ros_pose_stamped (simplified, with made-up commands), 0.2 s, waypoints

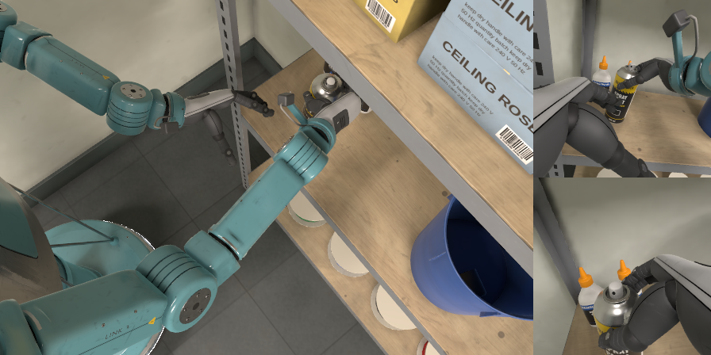R 710 -115 163, 33 71 -63, 91 -41 1, 57, tips 12 8 124, 21 80 125, 5 81 125. L 532 -100 173, 25 -75 -61, -95 -31 0, 96, tips 15 12 123, 21 -106 124, 4 -106 125. Camera 331 -403 1018, 20 25 -95, 78 -62 0
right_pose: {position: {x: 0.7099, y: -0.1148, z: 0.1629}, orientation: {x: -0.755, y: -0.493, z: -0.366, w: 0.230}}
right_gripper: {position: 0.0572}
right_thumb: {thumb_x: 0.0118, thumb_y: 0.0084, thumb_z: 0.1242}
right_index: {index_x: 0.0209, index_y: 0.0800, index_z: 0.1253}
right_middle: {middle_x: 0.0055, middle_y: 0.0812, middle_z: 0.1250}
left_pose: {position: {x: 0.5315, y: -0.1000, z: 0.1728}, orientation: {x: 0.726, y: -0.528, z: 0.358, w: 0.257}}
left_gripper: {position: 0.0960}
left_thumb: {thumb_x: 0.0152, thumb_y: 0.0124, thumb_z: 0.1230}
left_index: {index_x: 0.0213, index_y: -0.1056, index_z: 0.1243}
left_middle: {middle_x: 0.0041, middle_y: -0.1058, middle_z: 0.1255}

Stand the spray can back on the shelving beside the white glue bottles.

right_pose: {position: {x: 0.7251, y: -0.0999, z: 0.1401}, orientation: {x: -0.771, y: -0.469, z: -0.375, w: 0.213}}
right_gripper: {position: 0.0422}
right_thumb: {thumb_x: 0.0206, thumb_y: 0.0699, thumb_z: 0.0994}
right_index: {index_x: 0.0200, index_y: 0.0407, index_z: 0.1121}
right_middle: {middle_x: 0.0057, middle_y: 0.0595, middle_z: 0.1195}
left_pose: {position: {x: 0.5180, y: -0.0946, z: 0.1723}, orientation: {x: 0.726, y: -0.528, z: 0.358, w: 0.257}}
left_thumb: {thumb_x: 0.0153, thumb_y: 0.0127, thumb_z: 0.1229}
left_index: {index_x: 0.0208, index_y: -0.1051, index_z: 0.1242}
left_middle: {middle_x: 0.0034, middle_y: -0.1052, middle_z: 0.1253}
